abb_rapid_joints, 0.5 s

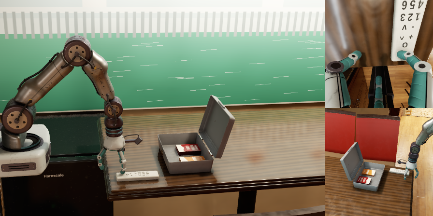R joints 2 36 122 20 121, 377 -11 1046, 2 0 -100, -55 -83 -1, 79, tips 0 -46 123, 41 24 122, -40 23 123. Torso joints 801. Camera 253 -1485 1830, 18 92 -35, 98 -18 3
MoveAbsJ [2.4,36.1,122.4,20.1,121.3], vmax, fine, tool0;
g_MoveTo 79.4;
Set_thumb [0.0,-46.0,122.9];
Set_index [40.8,23.5,121.7];
Set_middle [-40.0,23.1,123.2];
Set_torso [800.6];

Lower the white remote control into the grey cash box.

MoveAbsJ [5.0,32.2,119.6,27.8,118.5], vmax, fine, tool0;
g_MoveTo 79.2;
Set_thumb [0.0,-46.1,123.6];
Set_index [40.2,23.2,123.6];
Set_middle [-40.5,22.9,123.2];
